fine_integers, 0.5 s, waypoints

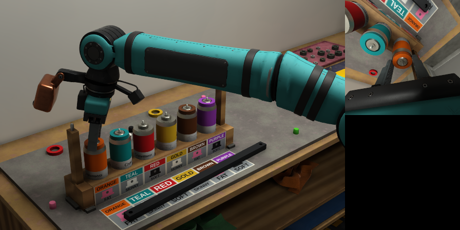R 754 125 160, 15 9 -98, -54 84 0, 45. Base. Camera 29 897 738, 49 -75 -44, -84 -55 -1
75448,12510,15967,-8305,28533,730,4501,0,0,0

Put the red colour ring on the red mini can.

75612,12327,17830,-8301,28529,748,5675,4,2,1
